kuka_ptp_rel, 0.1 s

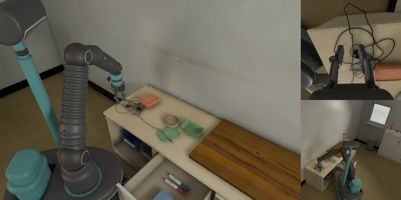R joints -73 25 107 0 48 121, 212 503 450, 0 0 -100, 73 68 0, 35. Torso joints 89. Camera 399 -596 1282, 0 79 -61, 100 -4 -4

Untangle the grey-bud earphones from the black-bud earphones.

PTP_REL {A1 -0.28, A2 0.69, A3 -0.19, A4 0.09, A5 -0.52, A6 -0.37}
GRIP(9.8)
